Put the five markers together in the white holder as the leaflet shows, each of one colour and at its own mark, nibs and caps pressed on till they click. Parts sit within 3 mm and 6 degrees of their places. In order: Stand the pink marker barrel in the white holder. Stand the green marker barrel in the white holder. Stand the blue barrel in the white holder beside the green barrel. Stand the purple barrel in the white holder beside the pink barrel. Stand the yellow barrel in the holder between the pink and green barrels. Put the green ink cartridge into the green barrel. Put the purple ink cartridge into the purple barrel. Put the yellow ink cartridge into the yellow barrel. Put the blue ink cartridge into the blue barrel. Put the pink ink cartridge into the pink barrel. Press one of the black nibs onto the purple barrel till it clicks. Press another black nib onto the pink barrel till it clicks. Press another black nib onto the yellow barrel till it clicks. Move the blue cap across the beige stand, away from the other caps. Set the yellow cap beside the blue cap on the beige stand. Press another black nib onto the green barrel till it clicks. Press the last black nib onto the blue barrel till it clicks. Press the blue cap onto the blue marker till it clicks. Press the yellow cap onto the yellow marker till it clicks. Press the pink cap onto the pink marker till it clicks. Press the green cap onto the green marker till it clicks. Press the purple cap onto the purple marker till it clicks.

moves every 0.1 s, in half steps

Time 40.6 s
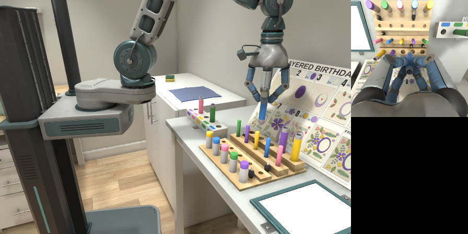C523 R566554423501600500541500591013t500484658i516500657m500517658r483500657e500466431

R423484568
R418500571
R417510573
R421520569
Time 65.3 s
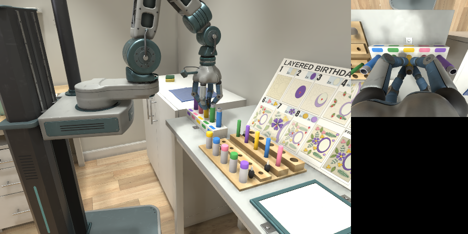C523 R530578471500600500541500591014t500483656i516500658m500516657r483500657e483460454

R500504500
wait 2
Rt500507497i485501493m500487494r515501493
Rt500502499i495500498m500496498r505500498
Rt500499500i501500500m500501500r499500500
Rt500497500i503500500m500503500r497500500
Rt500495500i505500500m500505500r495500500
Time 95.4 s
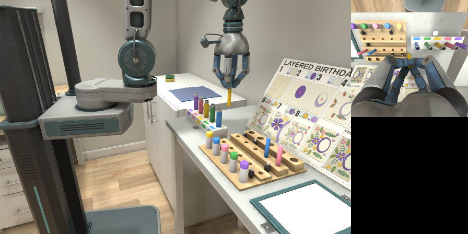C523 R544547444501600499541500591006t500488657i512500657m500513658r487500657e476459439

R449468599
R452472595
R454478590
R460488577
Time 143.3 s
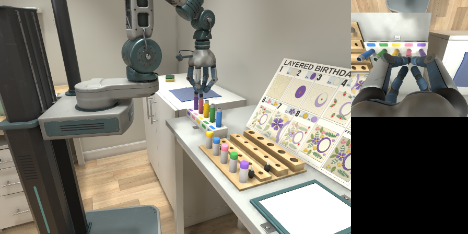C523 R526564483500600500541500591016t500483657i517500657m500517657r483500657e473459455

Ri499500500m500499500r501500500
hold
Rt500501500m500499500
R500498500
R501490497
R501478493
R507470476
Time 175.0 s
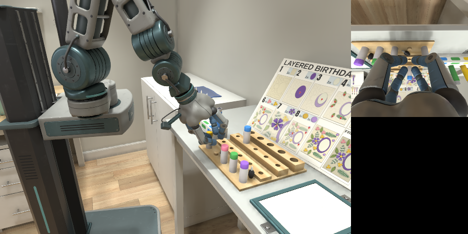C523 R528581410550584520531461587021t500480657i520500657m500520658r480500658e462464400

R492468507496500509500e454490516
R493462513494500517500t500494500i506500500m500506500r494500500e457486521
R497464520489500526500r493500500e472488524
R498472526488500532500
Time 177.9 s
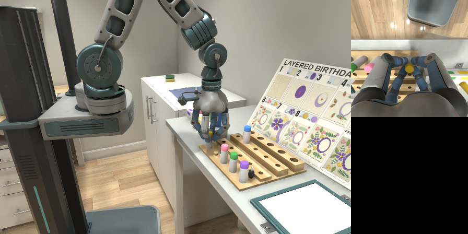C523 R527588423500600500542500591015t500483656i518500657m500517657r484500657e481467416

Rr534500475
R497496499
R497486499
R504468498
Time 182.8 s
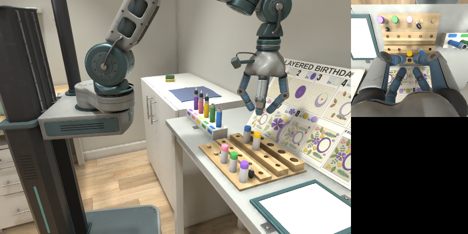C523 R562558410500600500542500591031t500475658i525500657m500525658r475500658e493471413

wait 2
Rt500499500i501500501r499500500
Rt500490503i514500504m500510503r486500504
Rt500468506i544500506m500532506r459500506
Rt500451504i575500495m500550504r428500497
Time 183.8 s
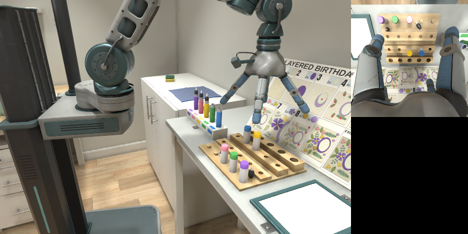C523 R562558410500600500542500591160t500408658i612500648m500590659r383500644e493471413

Rr493500494
R499500498500498500500t500505499i509500492m500495499r496500496
R497506490500484500500t500512500m500488500
R490512478500472500500
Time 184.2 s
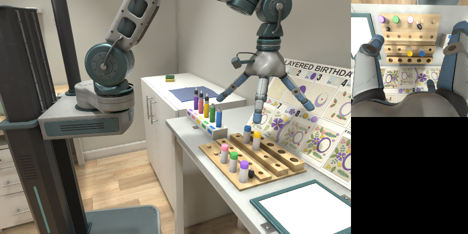C523 R562559410500600500537500593156t500413658i622500640m500588658r376500638e493471413

R482524455500466500500t500511500m500489500
R474534437500464500500t500511499m500489499
R468542422500464500500t500510499m500489499
R465546416500466500500t500511500m500489500
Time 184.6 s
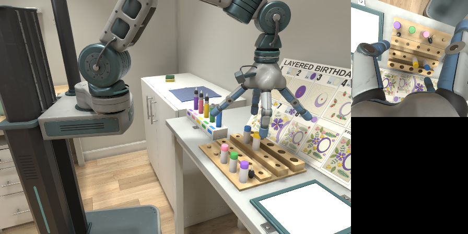C523 R557566398500600500512500599127t500427657i624500638m500574657r376500638e491472407

R468548422500466500500t500512500m500488500e487518457
R473550435500466500500t500513500m500488500
R481544453499464498500t500512500m500488500
R489536472499464498500t500512500m500488500
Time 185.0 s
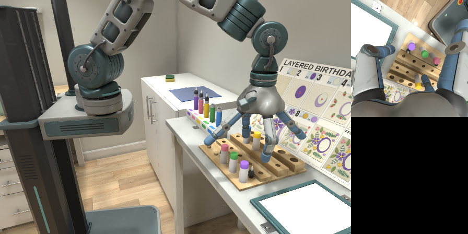C523 R551576384500600500486500599099t500442657i624500638m500560657r376500638e490476399

R494526485500466500500t500512500m500488500
R497518495500468500500t500512500m500488500
R499510498499480498500t500512500m500488500
R500504500t500512500m500488500
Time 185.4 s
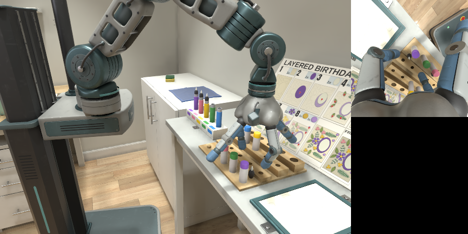C523 R550580382500600500465500594070t500457658i624500638m500546658r376500638e490477397

Rt500512500m500488500
Rt500512500m500488500
Rt500512500m500488500
Rt500512500m500487500
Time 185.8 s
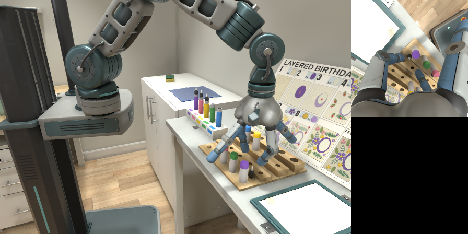C523 R550580382500600500465500594041t500472658i624500638m500532658r376500638e490477397

Rt500508500m500487500
Rt500506500m500489500
Rm500494500
Rt500504499m500496498
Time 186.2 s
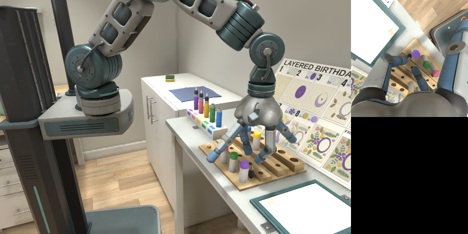C523 R550580382500600500465500594019t500481658i624500638m500519658r376500638e490477397

Rt500508497i497500502m500490495r503500502
R500508500t500501500i500500499m500499500r500500499
R500520500t500498501i501500499r499500499
R500532500t500502501m500500502
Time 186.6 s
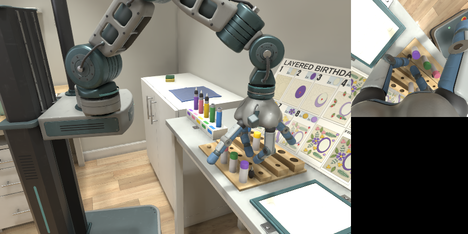C523 R550582382500600500465500594012t500484657i623500638m500516656r377500638e491478397

R500542500m500497501
R500540500t500505500
R498530501t500504500m500495500
R498516501t500504500m500495500
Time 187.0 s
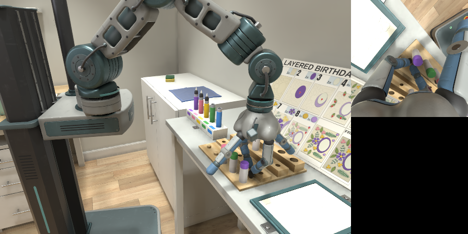C523 R550590382500600500465500594004t500489657i625500637m500513657r375500637e494481396

R500508500t500505500m500495500
Rt500503498i498500502m500495497r502500502
R500504500t500507495i494500505m500489492r506500505
Rt500510493i493500506m500483489r507500506
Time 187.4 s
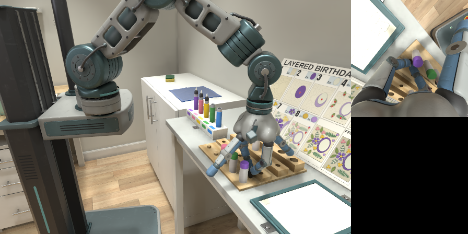C523 R550590382500600500465500594001t500491657i623500639m500511657r377500639e495481396

Ri493500506m500484490r507500506
R499502498i493500505r507500505
Rt500509495i493500505r507500505
R500500500i493500505r507500505
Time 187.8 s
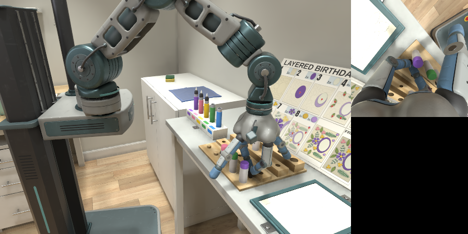C523 R550591382500600500465500594000t500491656i614500646m500511657r386500646e495481396

R500498500i493500505r507500505
R500496500i493500505r507500505
R500492500t500506497i493500504m500489494r507500504
R500486500t500503499i495500503m500493497r505500503
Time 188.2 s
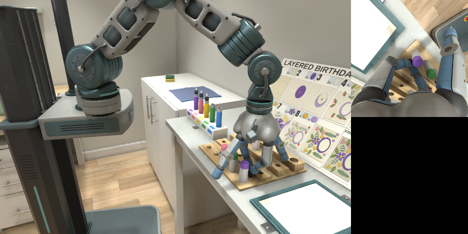C523 R550590382500600500465500594001t500491656i606500652m500511657r394500652e494481396

R500478500
R498454501i498500501r502500501
R498432505t500504498i499500500r501500500
R495426523t500505497m500492496
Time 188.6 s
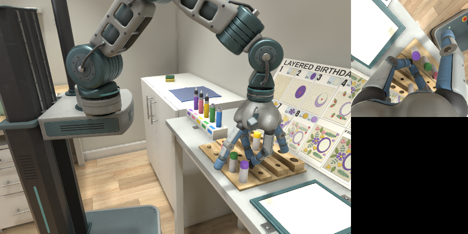C523 R550581382501600500465500594002t500490657i602500654m500511657r398500654e491477397

R491432546t500506497i498500501m500490495r502500501
R486440574t500507496i497500502m500489494r503500502
R481450593t500508496i496500502m500487493r504500502
R479460603t500509495m500486492e467478539
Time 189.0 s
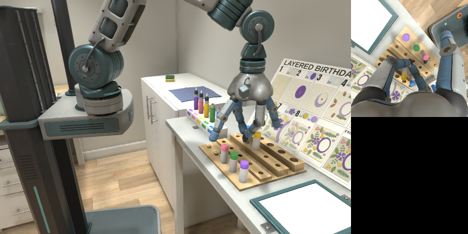C523 R547568396501600500465501594001t500491657i600500655m500511657r400500655e483469405

R478468606t500510495m500484491
R477470607i499500500r501500500
R480472609t500509495
R480474609
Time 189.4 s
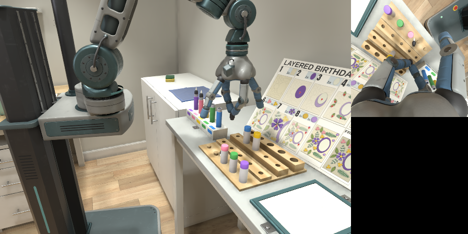C523 R543561418501600499465501594001t500491657i598500656m500511657r402500656e477465413

R478474608
R477474607
R479476607
R481482602
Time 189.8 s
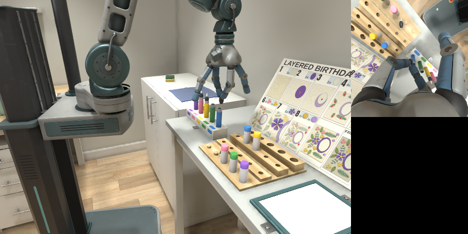C523 R538556441501600500465501594000t500491657i598500655m500511657r402500656e474463420

R481490593
R483498573
R488506552
R494512531t500507496m500486492
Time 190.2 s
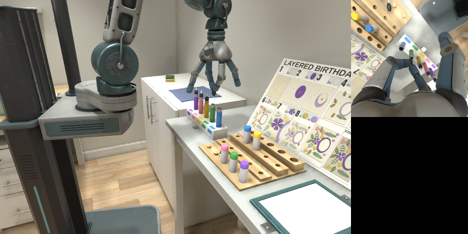C523 R534555457501600500465501594000t500491657i598500655m500511657r402500656e475462426

R497514515t500504498i499500501m500491495r501500501
R499510507t500503498i501500500m500493496r499500500
R499506503i503500499r497500499
hold
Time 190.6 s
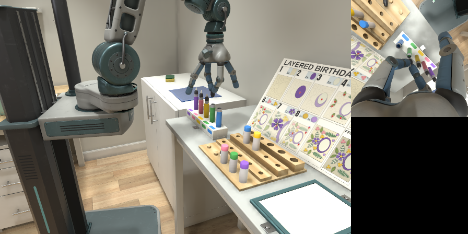C523 R534557459500600500465500594002t500490657i598500656m500511657r402500656e476463427

Ri503500498r497500498
hold
hold
hold
R502502499
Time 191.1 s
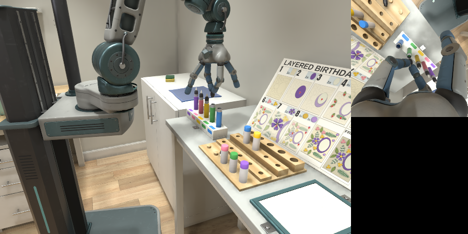C523 R534557459500600500465500594002t500490657i601500654m500511657r399500654e476463427

R502506499
R502510499
R503512501
R503512501
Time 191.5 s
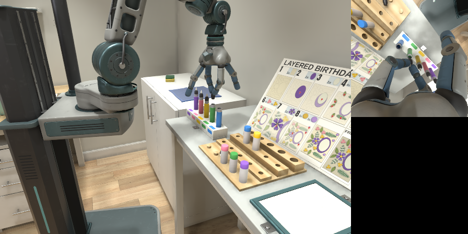C523 R535559459500600500465500594002t500490657i601500654m500511657r399500654e477463427

R503512501
R502512499
R500510500
R500510500
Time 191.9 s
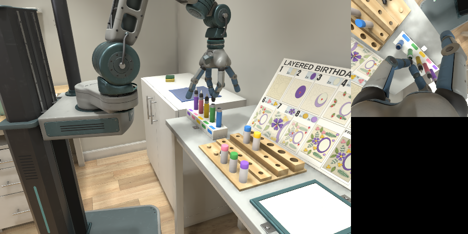C523 R535562459500600500465500594002t500490657i601500654m500511657r399500654e479463428

R500512500
R500512500
R500512500
R500512500
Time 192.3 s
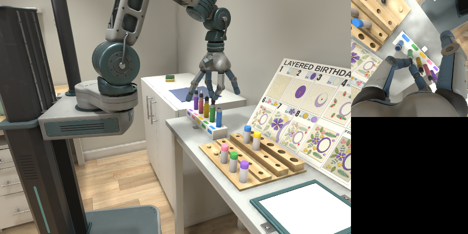C523 R535564459500600500465500594002t500490657i601500654m500511657r399500654e480464428

R500512500
R500512500
R500512500
R500512500i501500500m500492496r499500500
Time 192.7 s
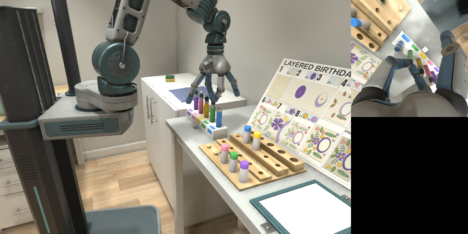C523 R535566459501600500465500594001t500490656i601500654m500511656r399500654e480464429

R500516500t500505498i499500501m500491496r501500501
R499520498t500506497i498500501m500489495r502500501
R499522498t500507497i497500502m500488494r503500502
R502500499500500500500t500509496i497500501m500486493r503500501
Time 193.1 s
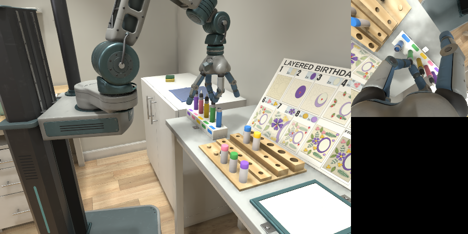C523 R535567459501600500465500594001t500491656i600500655m500510656r400500655e481464429

R500500500t500509495m500486492
Ri498500501m500485492r502500501
Rt500509495
hold
hold
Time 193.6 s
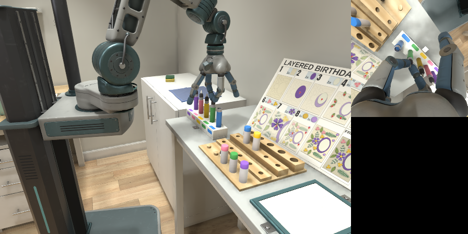C523 R535566459501600500465500594000t500491656i597500656m500510657r403500656e480464429

R500500500
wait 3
Rm500486492
Rt500504498m500494497
Rt500499500m500501500
Rt500497500m500503500
Rt500496500m500504500
hold
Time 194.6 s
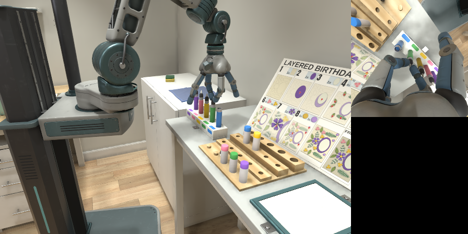C523 R535566459501600500465500594007t500487657i597500656m500514657r403500656e480464429

hold
Rt500498500i513500493r487500493
Ri517500490m500501500r483500490
Rt500498501i517500490r483500490
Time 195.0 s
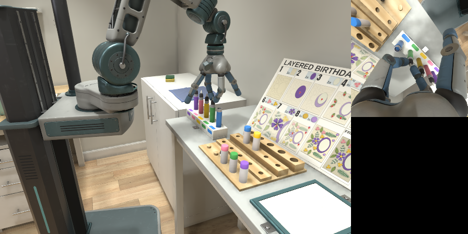C523 R535566459501600500465500594011t500485657i610500649m500515657r390500649e480464429

Ri513500490r487500490
Ri511500491r489500491
Rm500501500
Ri505500495r495500495
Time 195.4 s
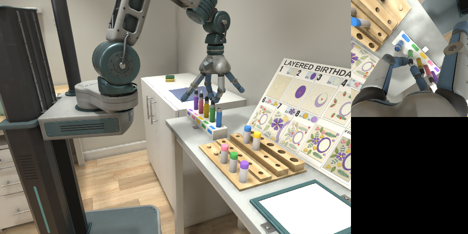C523 R535566459501600500465500594013t500484658i622500640m500516657r378500640e480464429

R500498500
R499490498
R498476496499498503500t500496500i501500499m500503501r499500499
R500458491
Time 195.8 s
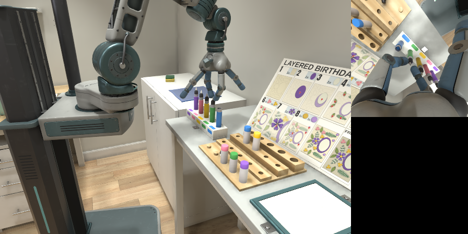C523 R535563459500600500464500593016t500482658i624500638m500517657r376500638e480464428

R501444481500496500500t500497500m500503500
R499442457501492497500
R502452433501486497500m500501500
R503482414503482496500
